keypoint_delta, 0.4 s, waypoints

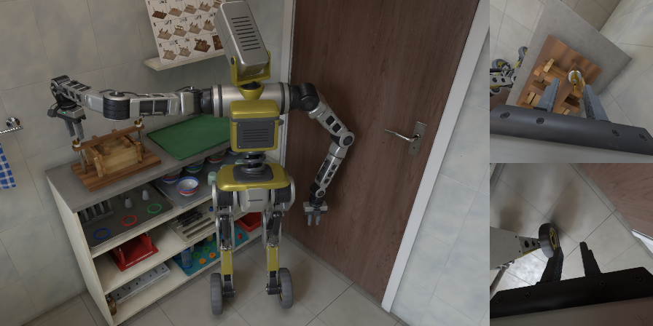R 345 1278 1396, 0 100 0, 100 0 10, 30. L -672 707 1286, 0 100 0, -87 0 50, 42. Base. Camera 1743, 0 55 84, 100 0 0

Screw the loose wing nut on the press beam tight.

L493500500496500490505500509 B500500500
